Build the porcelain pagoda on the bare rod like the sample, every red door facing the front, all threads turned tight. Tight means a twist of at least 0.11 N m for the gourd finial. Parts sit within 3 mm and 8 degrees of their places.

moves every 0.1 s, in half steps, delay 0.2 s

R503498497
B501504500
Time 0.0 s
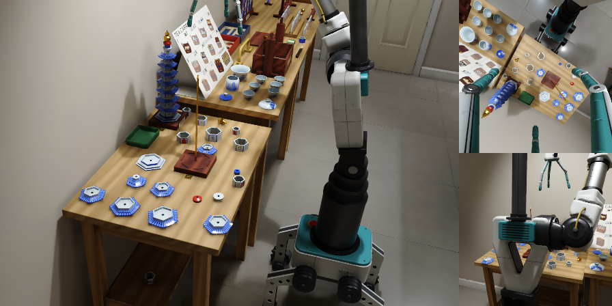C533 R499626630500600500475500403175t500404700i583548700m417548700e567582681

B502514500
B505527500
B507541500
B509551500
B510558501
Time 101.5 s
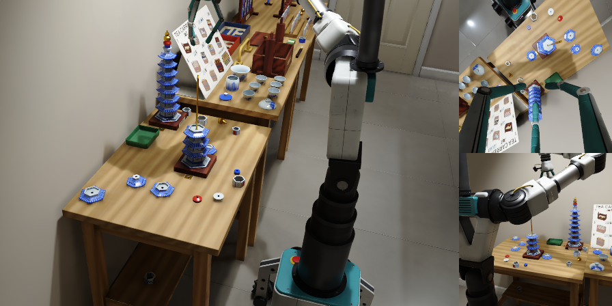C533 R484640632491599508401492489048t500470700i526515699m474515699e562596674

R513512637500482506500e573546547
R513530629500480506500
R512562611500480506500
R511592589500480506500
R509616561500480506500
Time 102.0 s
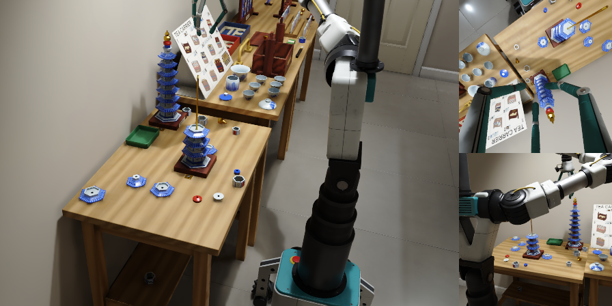C533 R486646661486599505404488475048t500470700i526515699m474515699e576606684

R508630540500480506500
R505636520500480506500e552560522
R504640510500482506500
R503640503500482506500
R503642500500482506500
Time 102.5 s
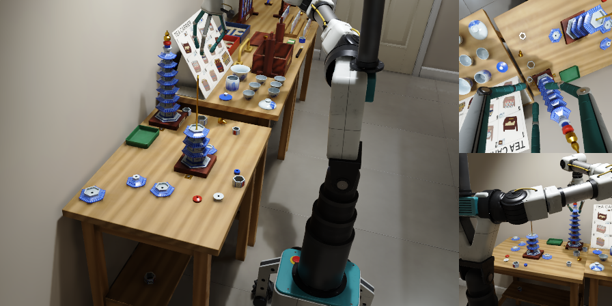C533 R487673669482598502409484462048t500470700i526515699m474515699e586619689

R504642499501484507500
R504642499501484507500
R504642496501484507500e525538506
R504640496500484506500
R503634497500486506500
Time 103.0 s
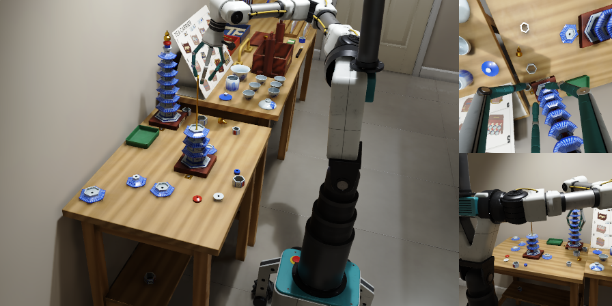C533 R487700669478598501414481453048t500470700i526515699m474515699e592629691

R503626497500488506500
R504606499
R504582499500494503500
R503548497
hold
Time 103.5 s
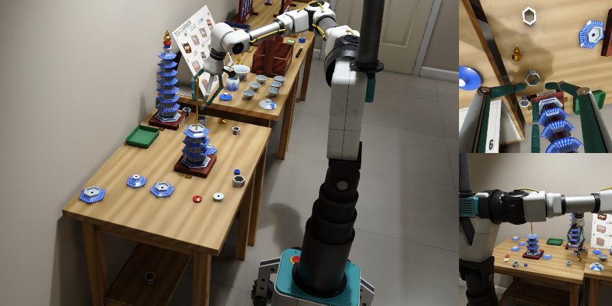C533 R487725669475597499418479446048t500470700i526515699m474515699e592636691

hold
R500500497
hold
hold
hold
hold
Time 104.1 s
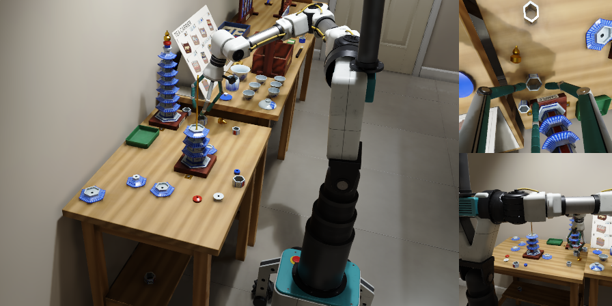C533 R487728668475597499419478446048t500470700i526515699m474515699e592637691

hold
R502496496
hold
hold
R501496499
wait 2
R501522499500502500500
R501548499
R501560499
R501554499
R500532497e490504498
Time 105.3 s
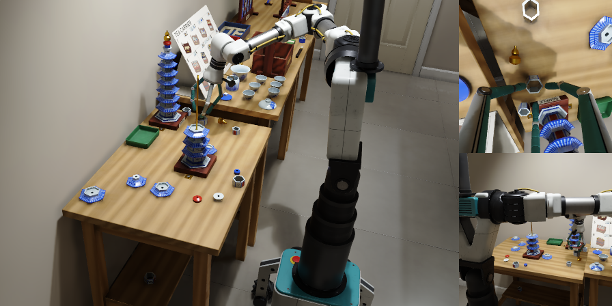C533 R487734669475597499418479446048t500470700i526515699m474515699e591638691

hold
hold
Rt500503500i498499500m502498500
Rt500505500i496498500m504497500
Rt500505500i496498500
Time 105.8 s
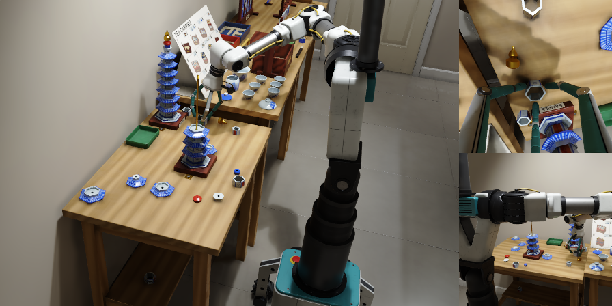C533 R487738669475597499418478446047t500471700i526515699m474515699e589639691

Rt500505500i496498500m504498500
Rt500501500i500499500m504498500
Rt500504499i496497499m504498499
Rt500508497i490494497m509494497
Rt500512496i484491495m514492495
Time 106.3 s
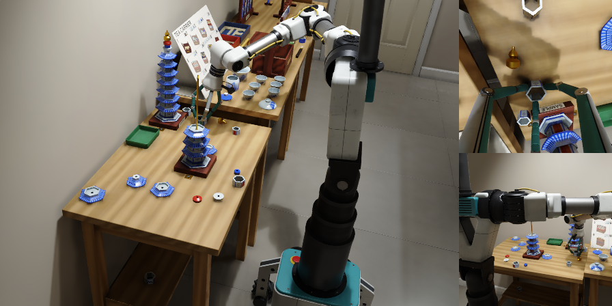C533 R487738669475597499419478446039t500475700i523513700m478513700e589639691

hold
Rm513492496
hold
Rt500510498
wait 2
R503480497
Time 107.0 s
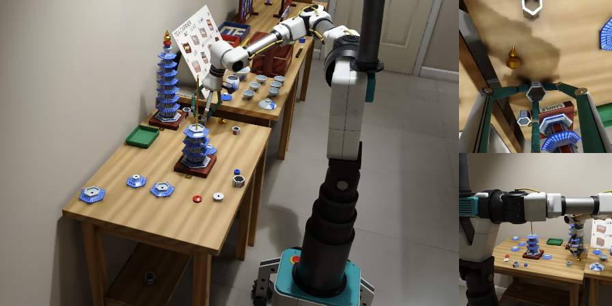C533 R487738669475597499419478446037t500476699i522513699m479512699e589639691

R502458496
R502428490501494499500
R500404480503484497500
R500392456507464493500
R499390435510444490500
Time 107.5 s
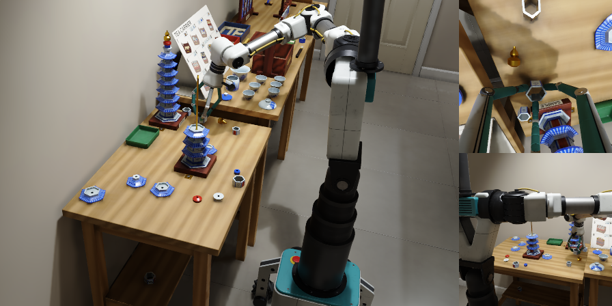C533 R487731668475597499419479445037t500476699i522513699m479512699e591637691

R496394415510428487500e453462492
R496398407510420487500e445460489
R498400402507416487500e438456485
R498402402506414489500e440458483
R498402402503414489500e435456479
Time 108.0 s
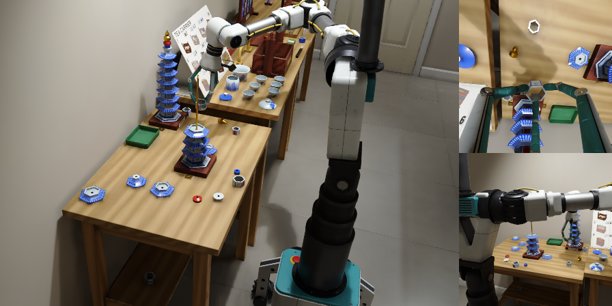C533 R486710654483598496449488415037t500476699i522513699m479512699e583629690

R496402401503414489500e431452474
R498398405502412490500
R498394411500412492500
R497390419496412493500
R497386428493412493500
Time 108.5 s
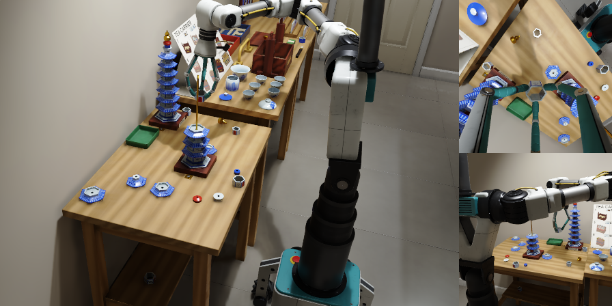C533 R486689632495600491512492401037t500476699i522513699m479512699e569619684

R497380433492412494500e448450464
R497378439490414496500
R498372443489414497500
R500372448487414495500
R500378442486416497500
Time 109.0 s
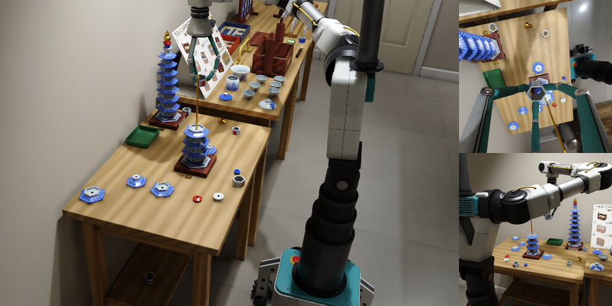C533 R485665619506599486567486427037t500476699i522513699m479512699e557609677

R499390429484422498500e445462448
R499426409487438498500e443470446
R499462395490458498500e446480449
R499494401e456490459
R500506417497490500500
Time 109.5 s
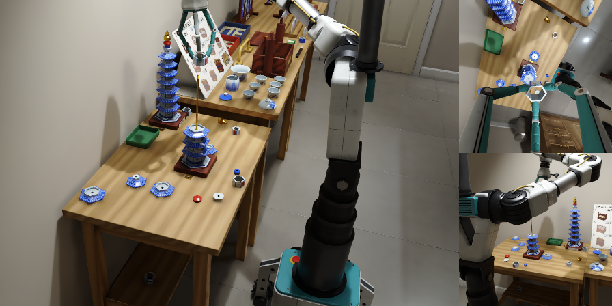C533 R485646604516597483593480469037t500476699i522513699m479512699e546602666

R503508448
hold
hold
hold
hold
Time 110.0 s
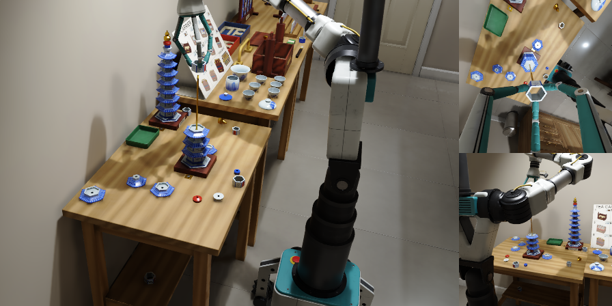C533 R485647593517597482594479474037t500476699i522513699m479512699e541601662

hold
hold
hold
R502500496
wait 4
R502518496501500501500
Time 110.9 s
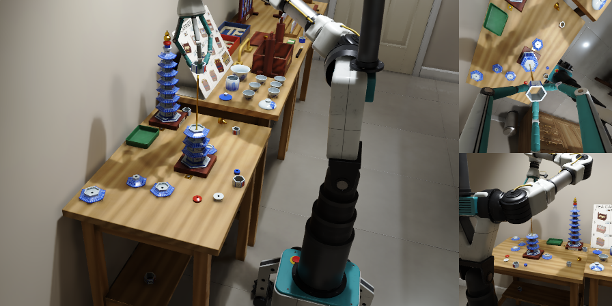C533 R485647593517597482594479474037t500476699i522513699m479512699e541601662

R499542496503500503500
R499574496e497536514
R500600497e500546520
R501616499
R503624497
R503626497t500510498i485492496m514493496e500564520
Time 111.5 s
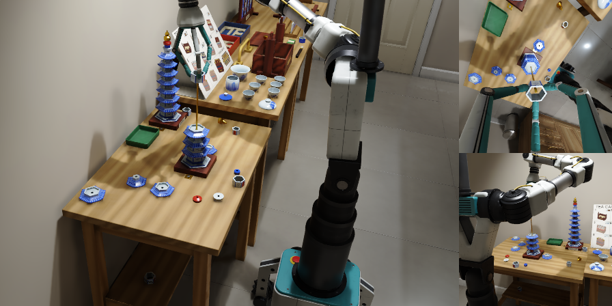C533 R485660593516597483594480473037t500476699i522513699m479512699e541608665

R503628497e498562516
R503626497e500560514
R503620497e500556511
R503600497
R503576497
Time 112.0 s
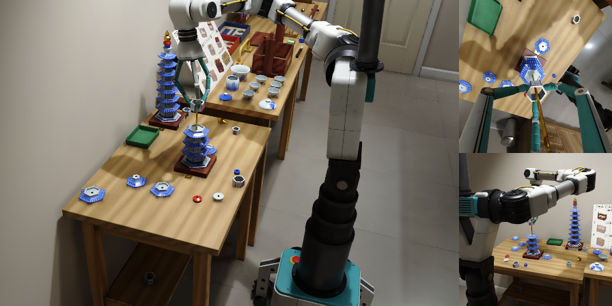C533 R485689593516597483594480473037t500476699i522513699m479512699e540620668

R503552497
R503534497
hold
Rt500507498i489494497m510495497
R500500497t500502499i496498499m504498499
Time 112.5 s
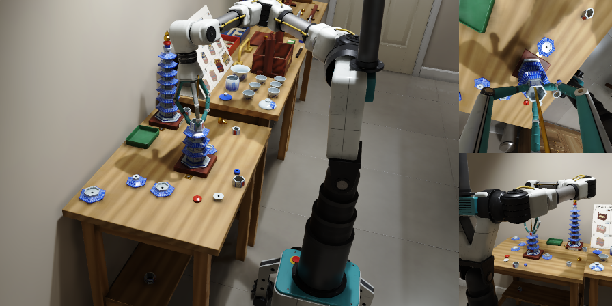C533 R485700593516597483594480473037t500476699i522513699m479512699e540626668

Rt500499500i501500500m499500500
Rt500499500i501501500m499501500
Rt500498500i502501500m499501500
Rt500498500i502501500m498501500
Rt500497500i502501500m498501500
Rt500497500i501500500
hold
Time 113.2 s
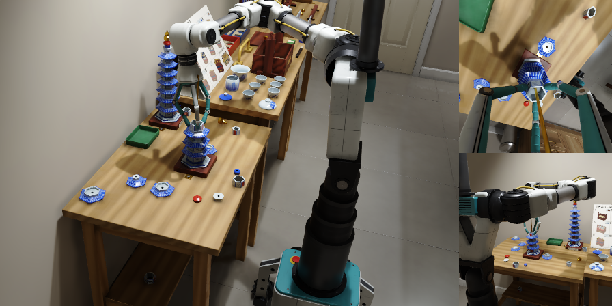C533 R485701593515597483594480473046t500471699i526515699m475515699e540626668

Rm499500500
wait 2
R497472503
R490448510
R468430533
R449430554e497474494
R442440561e496476493
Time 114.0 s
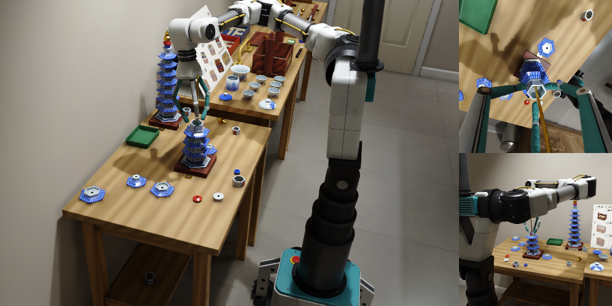C533 R483695595515597483594481473047t500470699i526515699m474515699e540624668

R449452551e496478493
R470468532e493492493
Re497496497
hold
hold
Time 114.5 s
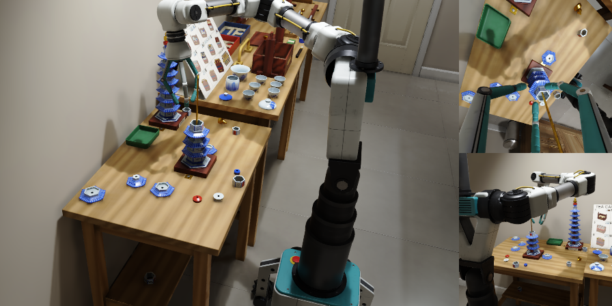C533 R474686605516597483594480473047t500470699i526515699m474515699e539620667

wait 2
R501498499 B500501500
R501498501
R503498503 B500503500
R503498506 B500504500
R504498507 B500505500
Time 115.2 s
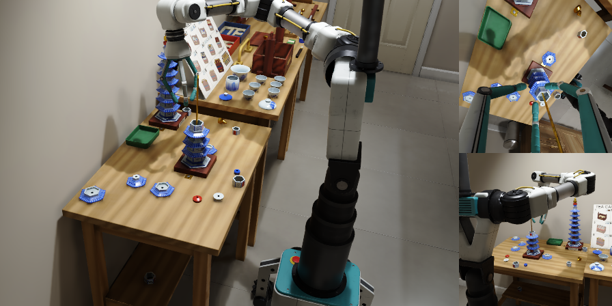C533 R474686605515597483594480473047t500470699i526515699m474515699e539620667

R505498509 B500506500
R505498514 B500507500
R507498516 B500508500
R508498520 B501509500
R508498523 B501510500
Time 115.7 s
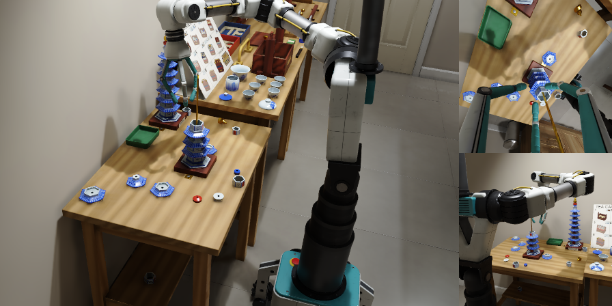C533 R473686604515597483594480473047t500470699i526515699m474515699e540620665

R508498526 B500511500
R509496527 B500512500
R514496529 B500513500
R511498531 B500513500
R512498533 B501514500
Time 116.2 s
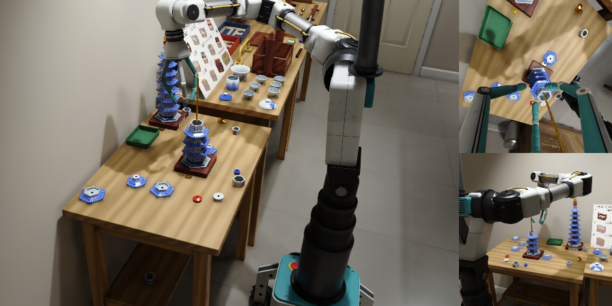C533 R473686604515597483594481473047t500470699i526515699m474515699e542621662

R512498536e525498518 B501515500
R512498538e525500518 B500516500
R513496537 B500516500
R515496539 B501516500
R513498540 B501516500
